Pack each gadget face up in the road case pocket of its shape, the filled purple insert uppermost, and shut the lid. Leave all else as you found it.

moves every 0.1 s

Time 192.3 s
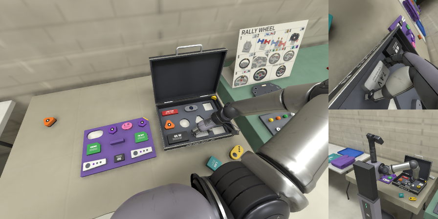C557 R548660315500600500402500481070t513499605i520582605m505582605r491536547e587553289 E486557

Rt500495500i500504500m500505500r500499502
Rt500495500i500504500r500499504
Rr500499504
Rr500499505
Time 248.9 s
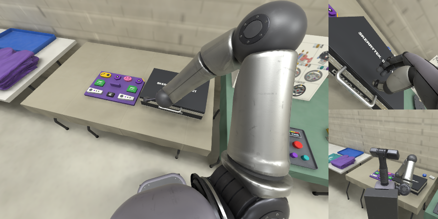C557 R506630349506599515529484594016t512525604i520554605m506554605r492534555e538530302 E486557

R512451536486499506500e538485480
R510462530490499504500
R508473521493499502500
R504485511
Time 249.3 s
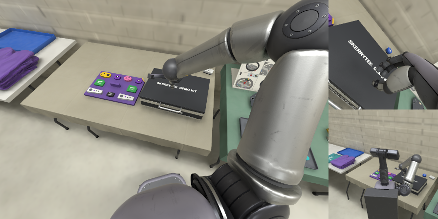C557 R510616359500600501529499596016t512525604i520554605m506554605r492534555e548526297 E486557

hold
R500498500500500500500
hold
hold
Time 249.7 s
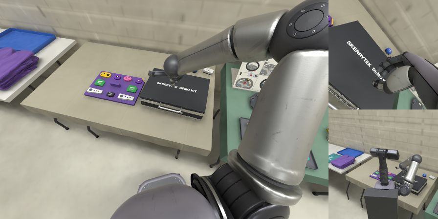C557 R511615360500600500529500596016t512525604i520554605m506554605r492534555e550526296 E486557

R506506508500503500500t500496500i500504500m500504500
R514514518500507500500t500487500i500512500m500512500
R524525533500512500500t500480500i500520500m500520500
R533533543500516500500t500478500i500521500m500521500
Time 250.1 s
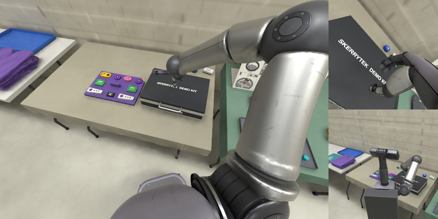C557 R516620367500600500537500593045t512511605i520569606m506568605r492534555e549530300 E486557

R538538550500518500500
R539539550501518500500
R534533542501515499500
R526525532501512499500
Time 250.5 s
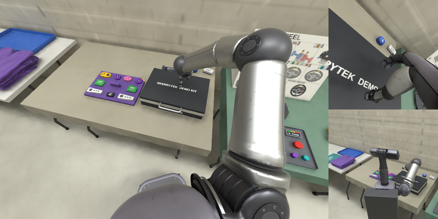C557 R528632382500600500554501584067t512499604i520579605m506579605r492534555e547542308 E486557

R515515519
hold
hold
hold
hold
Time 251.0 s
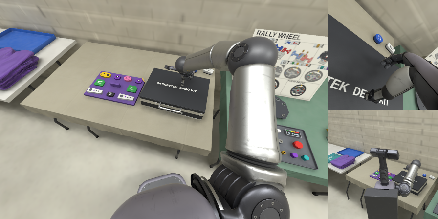C557 R530635386500600500557500582067t512499604i520579605m506579605r492534555e546547311 E486557

hold
B504502497
B512506491
B521511485
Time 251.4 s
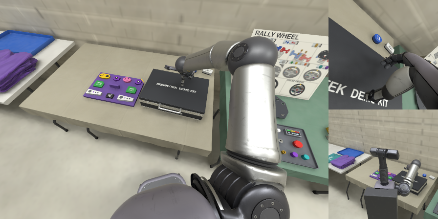C557 R530635386500600500557500582067t512499604i520579605m506579605r492534555e546547312 E486557

B529515479
B537518473
B544521467
B550524463
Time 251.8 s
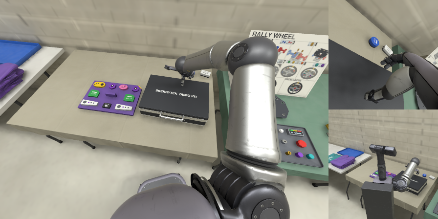C557 R530635386500600500557500582067t512499604i520579605m506579605r492534555e546547310 E486557

B555526460
B559528457
B562529454
B563530453
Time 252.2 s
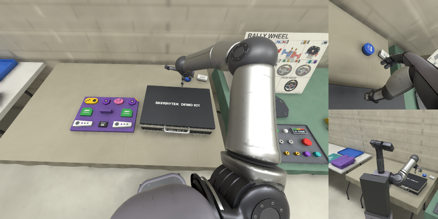C557 R531635386500600500557500582067t512499604i520579605m506579605r492534555e547547310 E486557

B563529454
B563529454
B561528456
B557527458
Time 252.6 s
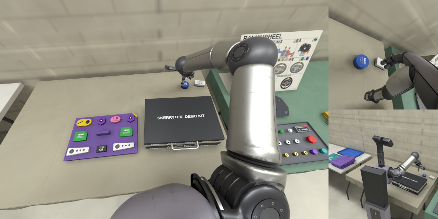C557 R531635386500600500557500582067t512499604i520579605m506579605r492534555e547547309 E486557

B552525462
B546522466
B539519470
B532516475
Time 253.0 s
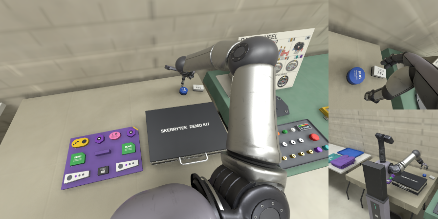C557 R531635385500600500557500582067t512499604i520579605m506579605r492534555e547547310 E486557

B525513482
B516508488
B507504495
R501498498
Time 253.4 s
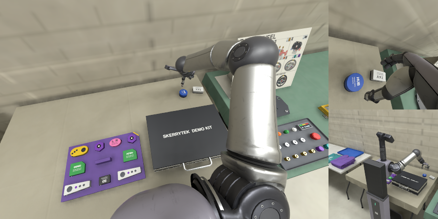C557 R531635385500600500557500582067t512499604i520579605m506579605r492534555e547547311 E486557

hold
hold
hold
hold
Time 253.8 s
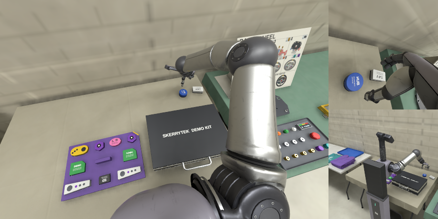C557 R531635386500600500557500582067t512499604i520579605m506579605r492534555e546547311 E486557

hold
hold
R499509499t500503500i499499500m500499500
R499522500t501508501i499497500m500496500r500500499
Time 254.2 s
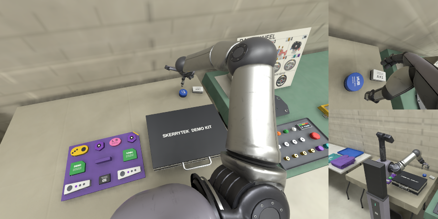C557 R530636386500600500557500582065t512500604i520578605m506578605r492534555e546548312 E486557

R499537501t500502500i500499500m500499500r500499500
R499547503t500499500
R499553502
R499554502
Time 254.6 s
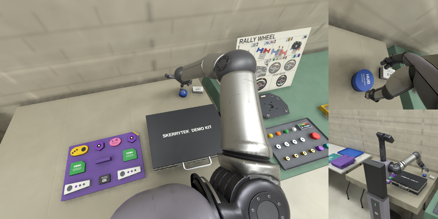C557 R531652387500600500557500582064t512501605i520577605m506577605r492533555e543557315 E486557

R499547501
R499537500r500501500
R500522499
hold
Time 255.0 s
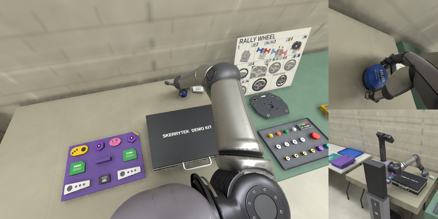C557 R531663387500600500557500582064t512501604i520578605m506577605r492534555e540567317 E486557

hold
R499500499500501500500
hold
hold
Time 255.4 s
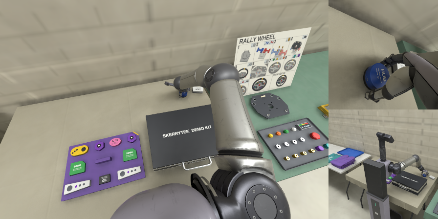C557 R531664387500600500558500581064t512501604i520578605m506577605r492534555e539568318 E486557

hold
Rt500505500i500496500m500495500
hold
Rt500505500i500496500m500495500
Rt500505500i500495500m500495500
Rt500505500m500495500
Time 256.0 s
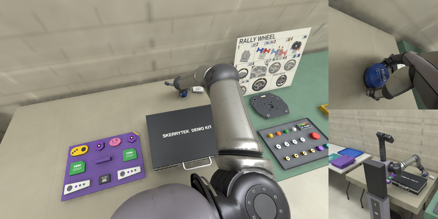C557 R530664387500600500558500581052t513507605i520572605m506571605r492534555e539568318 E486557

Ri500495500m500495500
Rt500502500i500499500m500499500
Rt501509500i499497500m500497500r500500499
Rt501516499i499494500m499494499r500500497
Rt501519498i499492500m499492499
Ri499491499m500491498
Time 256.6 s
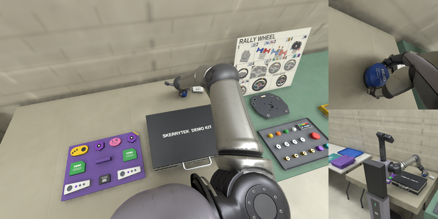C557 R530664387500600500558500581049t513509605i520571606m505570605r492534553e539568318 E486557

Ri499490499m500490498r500500498
Rr500500498
Rr500500498
R499492499
R499479499i500491499r500500498
R499461499
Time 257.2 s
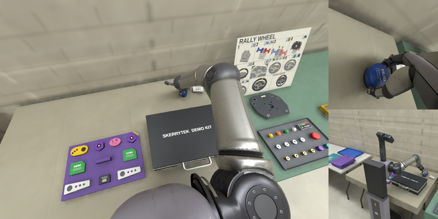C557 R530662387500600500558500581048t513509605i520570605m505569605r492534550e540567317 E486557

R500442499
R498431491500502500500t500518497m500491498r500501498
R495430478500505500500
R489442459500510500500
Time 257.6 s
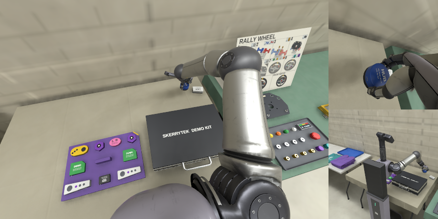C557 R530643385500600500560500580048t512509604i520570605m505569605r492535548e544552313 E486557

R486460441500515500500e499450476
R483477428500518500500t501518498r499501499
R481489421499520499500
R481495419499521499500
